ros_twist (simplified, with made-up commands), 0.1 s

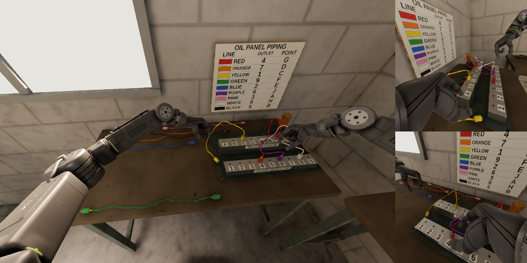R 502 -322 179, -24 53 -81, 97 20 -16, 17, tips 13 18 104, 13 60 106, 5 36 62, -8 34 55, -18 32 50. L 571 -34 152, -35 -52 -78, -75 66 -10, 17, tips 13 -19 104, 13 -60 105, 5 -36 62, -8 -34 56, -18 -33 50. Base. Head 0 42. Camera 139 1 571, 74 0 -67, 0 -100 0

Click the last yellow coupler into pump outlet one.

right_twist: {linear: {x: 0.000, y: 0.000, z: 0.000}, angular: {x: 0.00, y: 0.00, z: 0.00}}
right_gripper: {position: 0.017}
right_thumb: {thumb_x: 0.000, thumb_y: 0.000, thumb_z: 0.000}
right_index: {index_x: 0.000, index_y: 0.000, index_z: 0.000}
right_middle: {middle_x: 0.000, middle_y: 0.000, middle_z: 0.000}
right_ring: {ring_x: 0.000, ring_y: 0.000, ring_z: 0.000}
right_little: {little_x: 0.000, little_y: 0.000, little_z: 0.000}
left_twist: {linear: {x: 0.000, y: 0.000, z: 0.000}, angular: {x: 0.00, y: 0.00, z: 0.00}}
left_gripper: {position: 0.016}
left_thumb: {thumb_x: 0.000, thumb_y: 0.000, thumb_z: 0.000}
left_index: {index_x: 0.000, index_y: 0.000, index_z: 0.000}
left_middle: {middle_x: 0.000, middle_y: 0.000, middle_z: 0.000}
left_ring: {ring_x: 0.000, ring_y: 0.000, ring_z: 0.000}
left_little: {little_x: 0.000, little_y: 0.000, little_z: 0.000}
cmd_vel: {linear: {x: 0.038, y: 0.068}, angular: {z: -0.25}}
head: {pan: 0.00, tilt: 0.00}
